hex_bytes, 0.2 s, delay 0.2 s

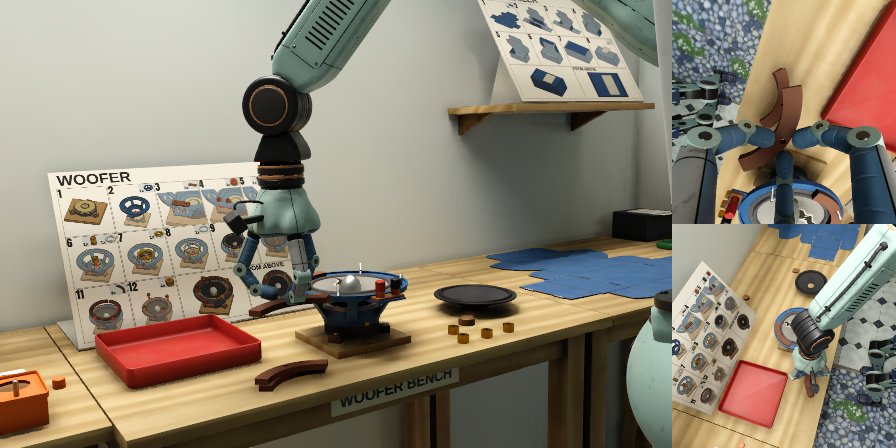R -71 219 874, 0 100 1, -43 -1 90, 19, tips 0 -19 133, 16 8 131, -13 8 132. Base. Camera 321, 0 14 99, 100 3 0

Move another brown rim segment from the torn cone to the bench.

8057FA9277EF7F57CEF93800800800800800800800800800800800800
